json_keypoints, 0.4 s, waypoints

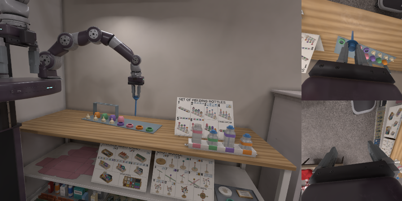R 329 -247 441, 0 0 -100, 0 100 0, 94. L 556 334 299, 1 13 -99, -100 2 0, 23. Base. Camera 821 -690 455, -16 97 -17, 98 17 5
{"right": {"points": [328.9, -247.4, 560.5, 328.9, -304.5, 440.5, 329.0, -190.5, 440.5]}, "left": {"points": [554.7, 318.5, 417.7, 533.9, 334.8, 298.6, 577.2, 334.0, 298.9]}, "base": [0.0, 0.0, 0.000]}

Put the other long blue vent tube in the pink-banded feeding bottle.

{"right": {"points": [330.4, -247.2, 560.1, 330.4, -304.2, 440.1, 330.4, -190.2, 440.1]}, "left": {"points": [556.3, 318.5, 416.9, 536.6, 334.8, 297.9, 577.1, 334.1, 298.0]}, "base": [52.0, -1.0, 0.000]}
